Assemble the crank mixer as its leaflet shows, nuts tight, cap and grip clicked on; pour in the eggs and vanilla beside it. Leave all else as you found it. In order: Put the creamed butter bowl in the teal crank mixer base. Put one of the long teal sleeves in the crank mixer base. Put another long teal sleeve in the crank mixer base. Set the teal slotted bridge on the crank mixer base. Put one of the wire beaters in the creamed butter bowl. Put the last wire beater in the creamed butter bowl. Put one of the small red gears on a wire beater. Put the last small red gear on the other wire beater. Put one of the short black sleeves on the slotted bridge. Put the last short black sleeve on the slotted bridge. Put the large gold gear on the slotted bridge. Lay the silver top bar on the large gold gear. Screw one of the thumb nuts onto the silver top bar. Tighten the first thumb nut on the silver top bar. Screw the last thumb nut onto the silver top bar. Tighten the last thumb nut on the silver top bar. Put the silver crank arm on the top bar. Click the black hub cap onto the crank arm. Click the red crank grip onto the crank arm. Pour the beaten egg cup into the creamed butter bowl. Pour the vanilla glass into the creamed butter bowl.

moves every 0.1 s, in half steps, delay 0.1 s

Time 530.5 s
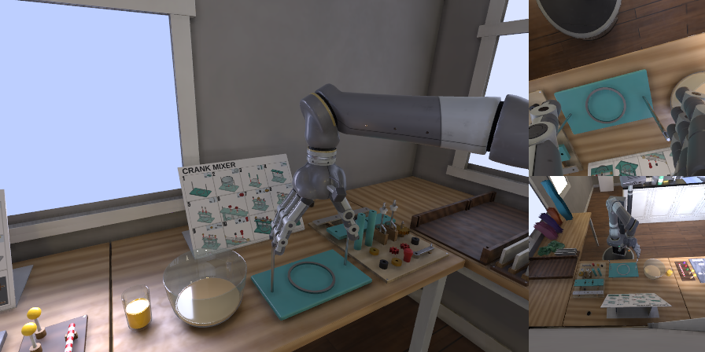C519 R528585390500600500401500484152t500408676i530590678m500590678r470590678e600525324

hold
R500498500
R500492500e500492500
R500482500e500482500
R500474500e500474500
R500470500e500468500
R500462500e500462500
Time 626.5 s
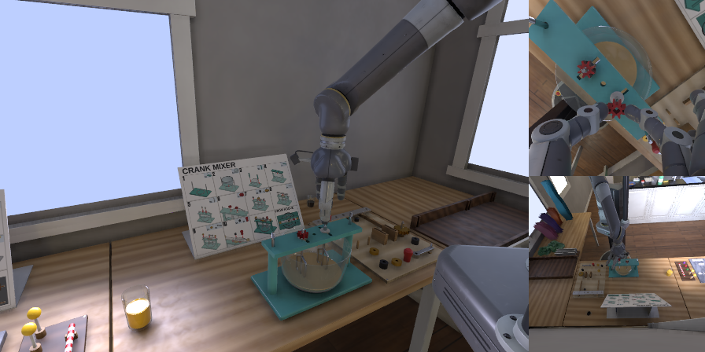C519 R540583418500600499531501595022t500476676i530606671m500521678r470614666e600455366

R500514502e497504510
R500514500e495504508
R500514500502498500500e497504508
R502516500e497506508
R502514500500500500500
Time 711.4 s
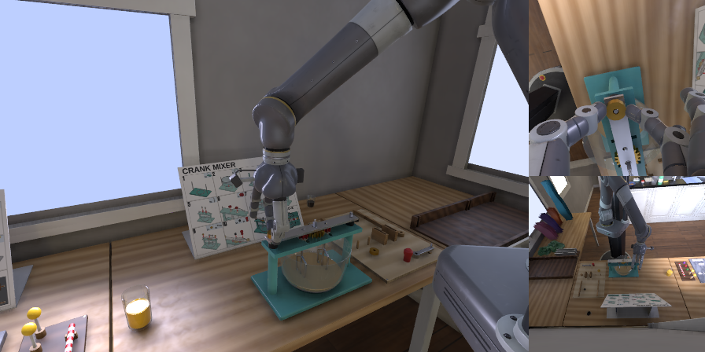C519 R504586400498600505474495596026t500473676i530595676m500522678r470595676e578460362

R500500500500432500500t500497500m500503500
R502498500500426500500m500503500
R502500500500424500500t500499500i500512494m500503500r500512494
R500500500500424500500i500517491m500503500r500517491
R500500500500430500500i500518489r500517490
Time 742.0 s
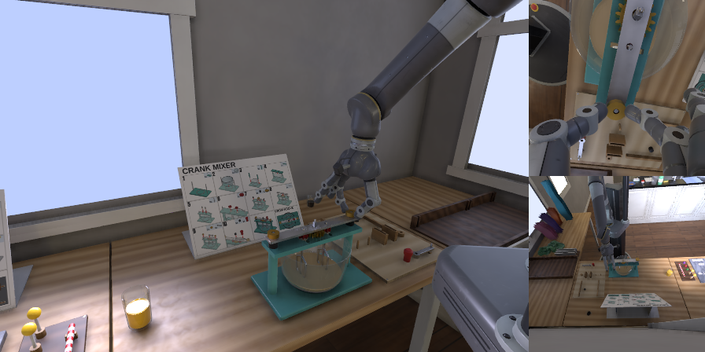C519 R560586428497600505448494585023t500475675i530599675m500521678r470600675e604453362

R500498500500590500500
R500498498500590500500
R500498498500592500500
R500498500500594500500
R500498500500596500500
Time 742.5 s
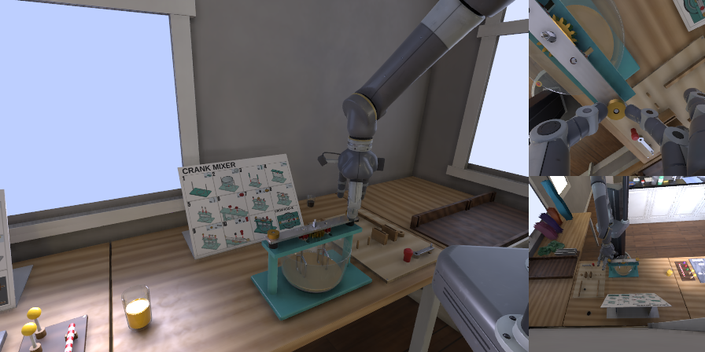C519 R560586428502600505534495594023t500475675i530599675m500521678r470600675e600453361

R500498500500596500500e478502496
R500498500500598500500
R500498500500598500500
R500498500500598500500
R500498500500600500500
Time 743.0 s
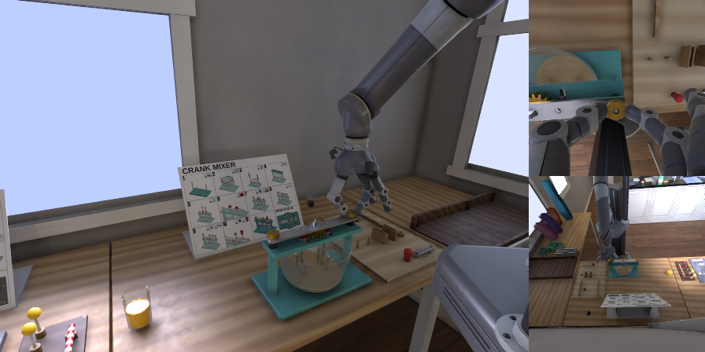C519 R560586428505600501598495517023t500475675i530599675m500521678r470600675e594454361

R500498500500600500500
R500498500500598500500
R500498500500598500500
R500498500500598500500
R500498500502598500500
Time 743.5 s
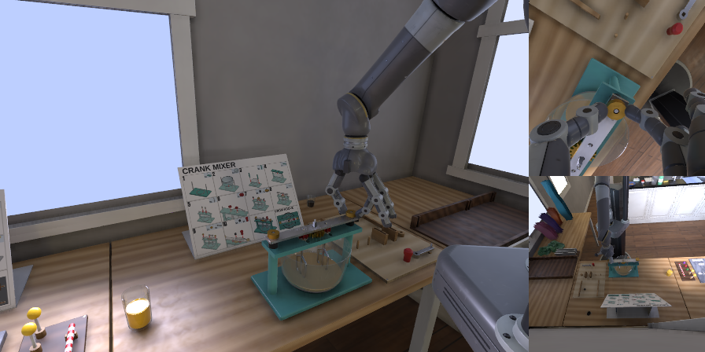C519 R560586428504600496576494435023t500475675i530599675m500521678r470600675e591455361

R500498498500592500500
R500496498500556500500
R500498500500518500500
hold
hold
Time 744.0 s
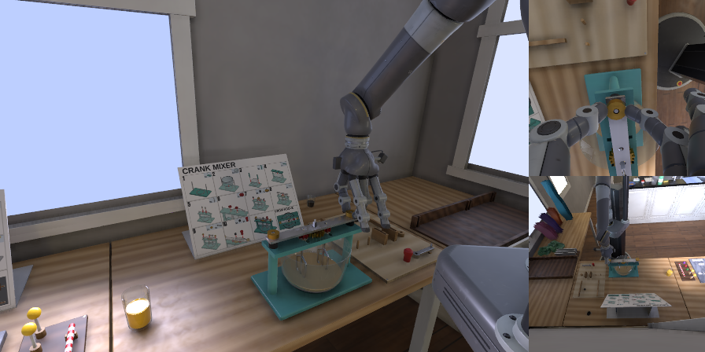C519 R560586428502600495531495405023t500475675i530599675m500521678r470600675e589455360

hold
hold
R500496498
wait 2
R500496498500498500500t500510497m500485494r500499500
R500496498500494500500t500503499m500495498r500499500
R500496500500482500500t500499500m500501500r500501500
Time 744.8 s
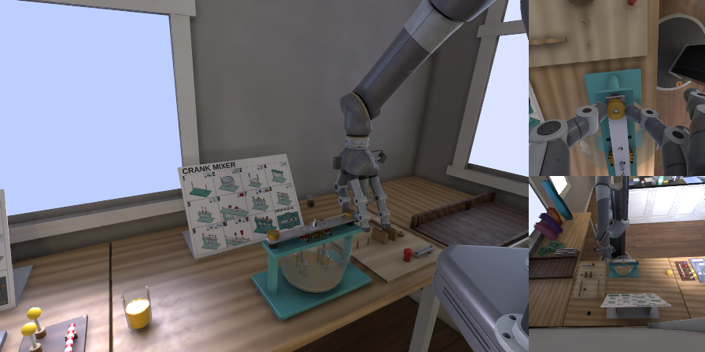C519 R560586428502600495533495406023t500475676i530599675m500521678r470599675e589455360

R500496500500466500500t500498500m500502500r500501500
R502498500500438500500t500497500m500503500
R502500500500414500500t500496500m500503500
R500500500500404500500m500503500
R500500500500402500500t500499500i500507496m500503500r500507496
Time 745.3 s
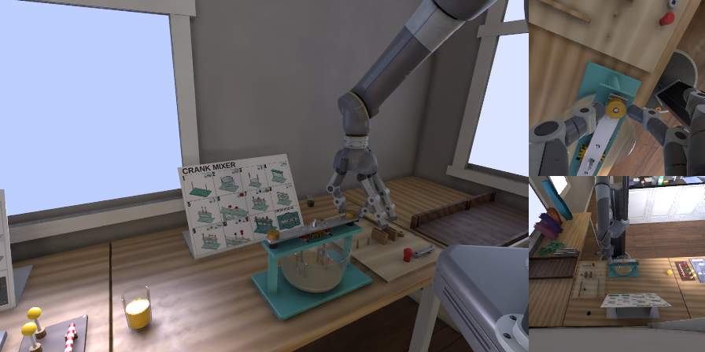C519 R560585428505600497584495446032t500470676i530599675m500525678r470600675e591455361

R500500500500402500500i500514491r500513492
R502500500500404500500i500519487m500502500r500518488
R502500500500404500500i500516488r500516488
R500498500500402500500i500511491
R500498500500402500500i500507494r500507494
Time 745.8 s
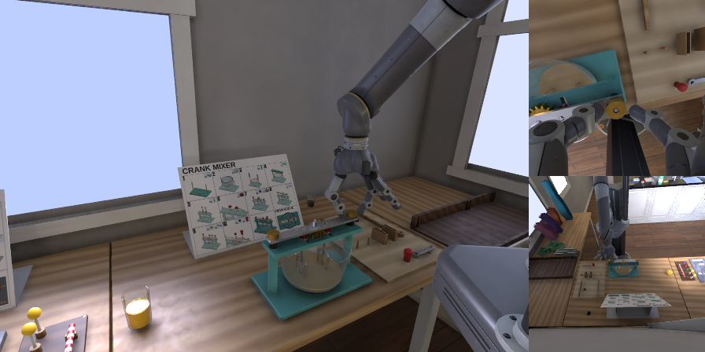C519 R560585428505600502596494529035t500470676i530619662m500528678r470619662e594454361

R500500498500404500500
R500500500500404502500r500503497
R502500500500402500500i500501499
R502500500500404500500
R500498500500408500500
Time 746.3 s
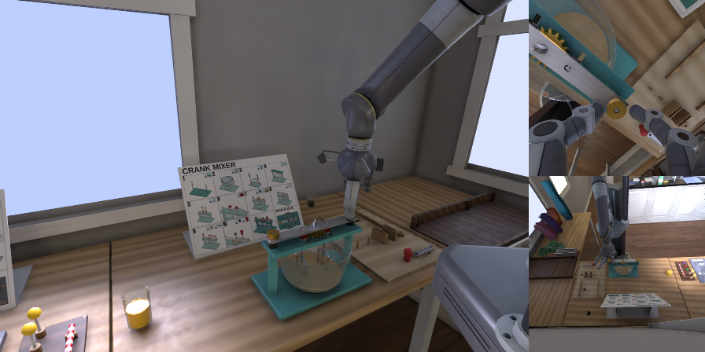C519 R560585428502600505532494595035t500470676i530624657m500528678r470624657e599453360

R500498500500410500500
R502500500498412500500
R502502500498412500500
R500502500500412500500
R500502500500412500500
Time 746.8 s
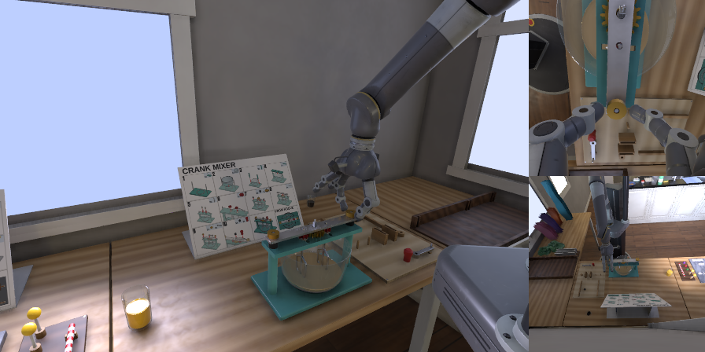C519 R560585428497600504440495580035t500470676i530624657m500528678r470624657e604452362

R502502500500412500500
R502504502500420500500
R500502500500454500500
R498500500500486500500
hold
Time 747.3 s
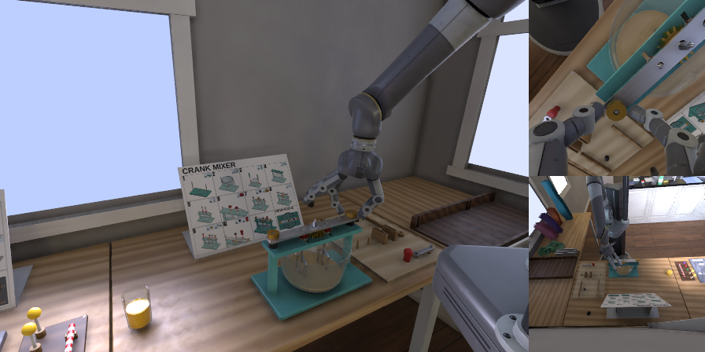C519 R560586428495600502407495535035t500470676i530624657m500528678r470624657e606453364

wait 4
R502502500
hold
R500500500
hold
Rt500501500m500499500
Rt500505500m500495500
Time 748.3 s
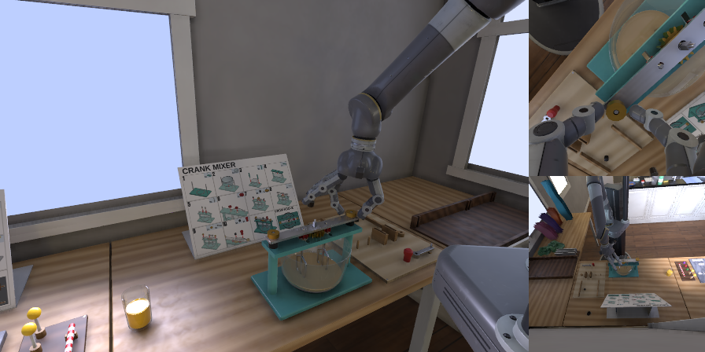C519 R560586428495600502407495536035t500470676i530624657m500528678r470624657e605453364

hold
Rt500505500m500495500
Rt500501500m500495500
Rt500499500m500495500
Rt500507498i500499501m500490497r500499501
Rt500520493i500495504m500474488r500495504
Rt500530487i500493506m500460478r500493506
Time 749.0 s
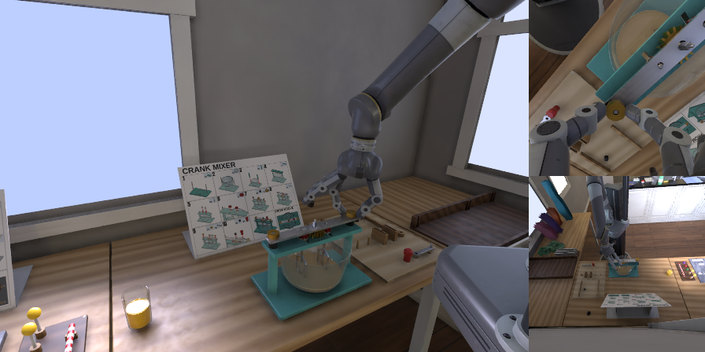C519 R559586428495600502407495536023t500474676i530624657m500521678r470624657e605453364

R502500500500518500500t500531485i500492506m500458475r500492506
R500498500500546500500t500531485i500492506m500456475r500492506
R500498500500560500500t500530486i500492506r500492506
R500498500500564500500i500492505r500492505
R500498500500564500500i500492505r500492505
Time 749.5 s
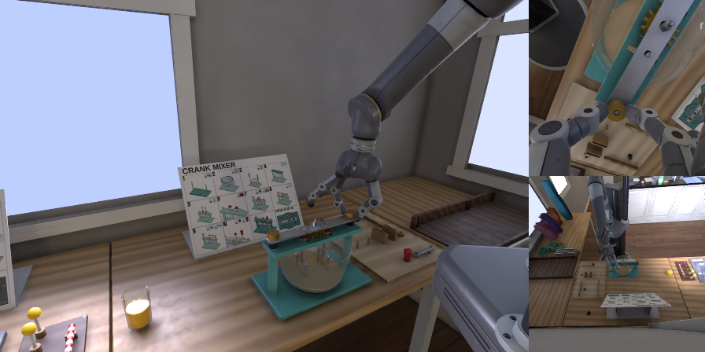C519 R560586428496600503425495566021t500477675i530612667m500520678r470612666e604453363

R500498500500564500500i500492505r500492505
R500498500500564500500i500492505r500492505
R500498500500564500500i500492504r500492504
R500498500500564500500i500491504r500491504
R500498500500564500500
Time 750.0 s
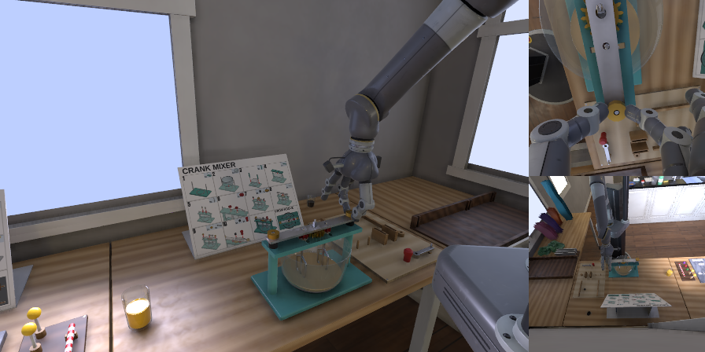C519 R560586428499600505478495597021t500476675i530599674m500520678r470600674e602453362

R502498500500546500500
R502498500500520500500
hold
hold
Rt500522491m500467484
R502498500500496500500t500506498m500490497
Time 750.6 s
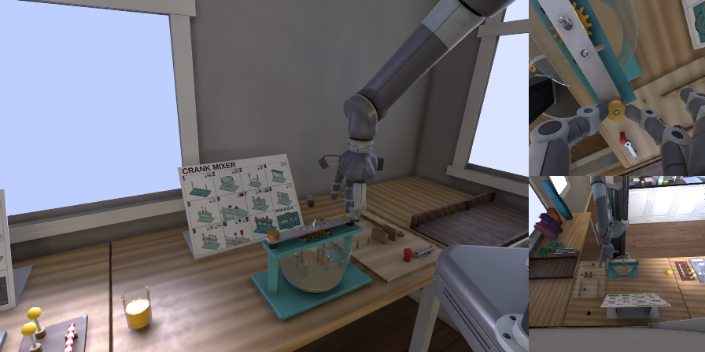C519 R560586428500600505505495600021t500476675i530595676m500521678r470595676e600453361

R502498500500482500500t500499500m500501500
R502498500500466500500t500498500m500502500
R502498500500442500500t500497500m500503500
R500500500500420500500t500496500i500502499m500504500r500502499
R500500500500412500500t500495500i500514493m500505500r500514493
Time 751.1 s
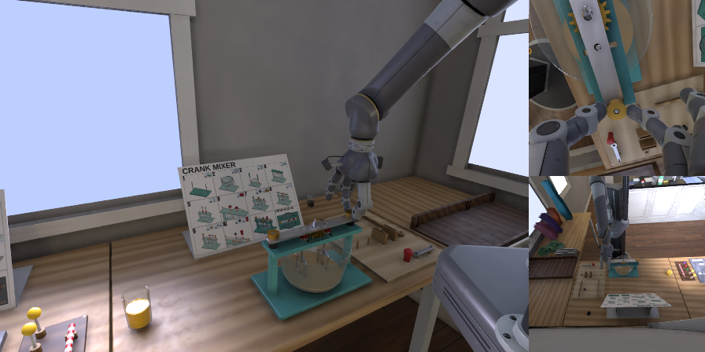C519 R560586428499600505477495597027t500473676i530595676m500524678r470595676e602453361

R500500502500412500500i500517491m500503500r500517491
R500500502500412500500t500499500i500520488r500520488
R500500500500412500500i500517488r500516488
R500500500500438500500i500512491r500512491
R500500500498476500500
